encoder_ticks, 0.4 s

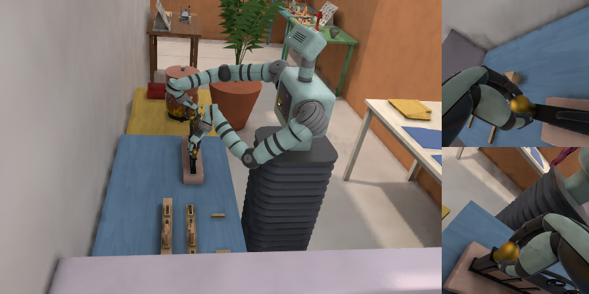R joints 65 45 -63 57 158 -143 -84, 469 -286 176, 0 0 -100, -97 23 0, 27, tips 13 19 104, 17 60 105, 3 58 105. L joints 43 -1 -37 88 61 -164 157, 472 35 175, 0 0 -100, -69 -73 0, 27, tips 13 -20 105, 18 -59 106, 3 -59 105. Torso joints 365. Base. Camera 595 1384 1113, -15 -82 -55, -99 12 9
2788,2559,1329,2700,3844,418,1090,27,13,19,104,17,60,105,3,58,105,2534,2038,1629,3047,2738,184,3839,27,13,-20,105,18,-59,106,3,-59,105,365,0,0,2048

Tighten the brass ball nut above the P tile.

2758,2589,1365,2710,3820,530,1158,9,14,31,102,17,53,104,3,53,104,2570,2165,1523,3132,2735,394,3638,9,14,-35,100,17,-47,102,4,-54,104,365,0,0,2048
